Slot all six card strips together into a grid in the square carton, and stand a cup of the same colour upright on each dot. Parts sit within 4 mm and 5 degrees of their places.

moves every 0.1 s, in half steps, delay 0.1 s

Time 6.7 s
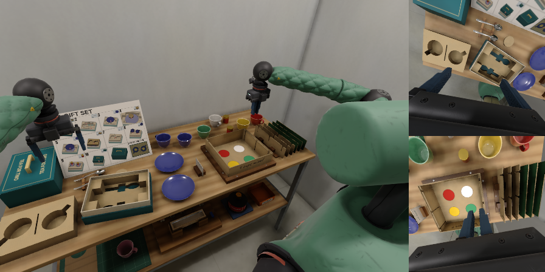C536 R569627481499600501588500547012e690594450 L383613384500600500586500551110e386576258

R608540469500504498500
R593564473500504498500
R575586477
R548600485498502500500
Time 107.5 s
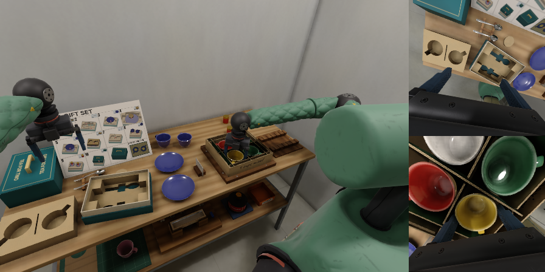C536 R541671446500600500594500467091e666603462 L382613384500600500586500551110e386576258

hold
hold
R502494500
R502476500
R502454500
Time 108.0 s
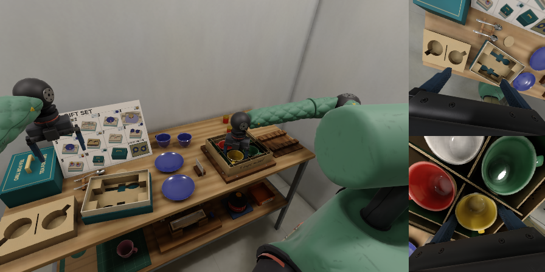C536 R541671446500600500594500467090e666603462 L382613384500600500586500552110e386576258

R504426500
R510404501e506460497
R519394506e511456493
R529394511e519462490
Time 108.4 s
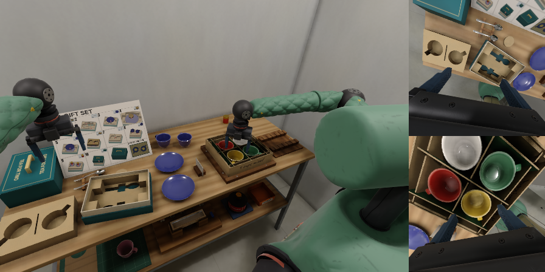C536 R542654447500600500594500467090e667597461 L382614384500600500586500551110e386576258

R538402518e534466485
R546414521
R540434518
R527456511
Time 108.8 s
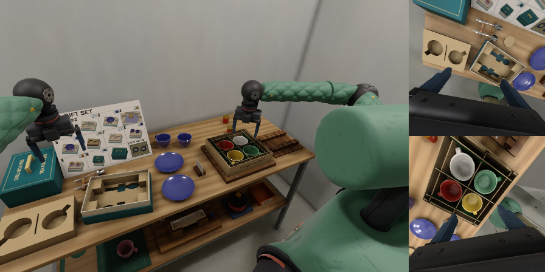C536 R550634450500600500594500467090e675589457 L382613384500600500586500551110e386576258

R514480505
R506492501
hold
R502498498
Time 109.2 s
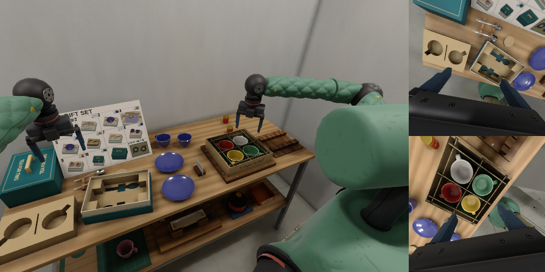C536 R552631452500600500594500467090e678588456 L382613384500600500586500552110e386576258

hold
hold
hold
hold
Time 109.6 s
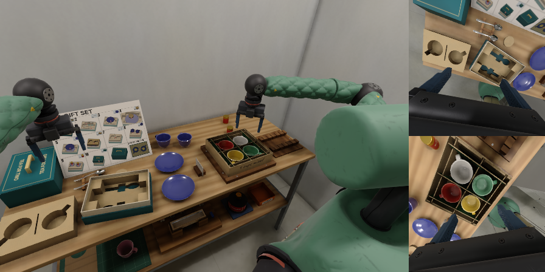C536 R553631452500600500594500467090e678588456 L382613384500600500586500551110e386576258

hold
hold
hold
hold
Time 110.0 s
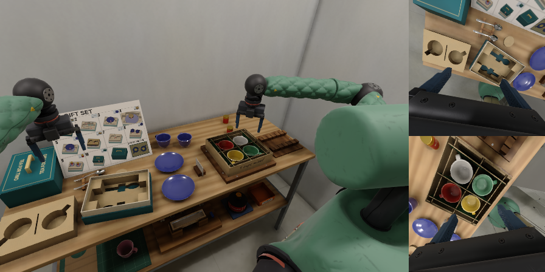C536 R553631452500600500594500467090e678588456 L382613384500600500586500551110e386576258

done
